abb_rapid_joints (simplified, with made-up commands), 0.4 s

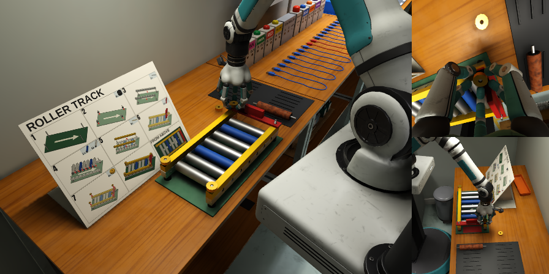R joints 17 40 100 0 41 139, 584 -159 89, 0 0 -100, -91 -41 0, 36, tips 0 -27 147, 25 -8 146, 15 21 147, -15 21 146, -25 -8 147. Torso joints 780. Base. Camera -41 501 662, 60 -50 -63, -65 -76 -1
MoveAbsJ [17.0,39.6,100.0,0.1,40.5,138.8], v10, fine, tool0;
g_MoveTo 36.0;
Set_thumb [0.0,-26.9,146.9];
Set_index [24.8,-7.8,146.3];
Set_middle [15.1,20.7,146.7];
Set_ring [-14.6,20.8,146.5];
Set_little [-25.2,-8.0,147.0];
Set_torso [780.0];
Set_base [0.0,0.0,0.0];

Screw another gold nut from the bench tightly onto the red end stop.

MoveAbsJ [17.0,39.2,99.9,-0.2,41.0,89.5], v20, fine, tool0;
g_MoveTo 36.1;
Set_thumb [0.0,-25.9,146.4];
Set_index [24.9,-8.1,146.5];
Set_middle [15.0,20.7,146.6];
Set_ring [-17.2,20.0,146.6];
Set_little [-24.9,-8.0,147.0];
